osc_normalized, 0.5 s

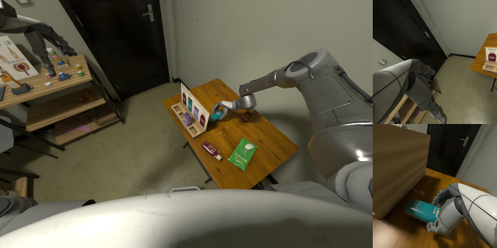R 650 -265 56, -16 31 -94, 89 45 0, 44, tips 13 20 134, 25 80 135, 6 80 135, -11 80 132. L 566 385 529, 0 0 -100, -100 0 0, 104, tips 9 10 133, 25 -112 135, 6 -113 135, -11 -113 131. Base. Camera 128 -5 768, 54 -4 -84, -7 -100 0

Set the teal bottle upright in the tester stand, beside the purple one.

[-0.197, -0.041, 0.682, -0.474, -0.257, 0.004, 0.43, 0.000, 0.007, -0.001, -0.003, -0.014, 0.000, 0.001, -0.007, 0.000, 0.000, 0.000, 0.000, -0.002, -0.001, 0.001, 0.000, 0.000, 0.000, -1.00, 0.000, 0.000, 0.000, 0.000, 0.000, 0.000, 0.000, 0.000, 0.000, 0.000, 0.000, 0.000, 0.000, 0.000, 0.000]
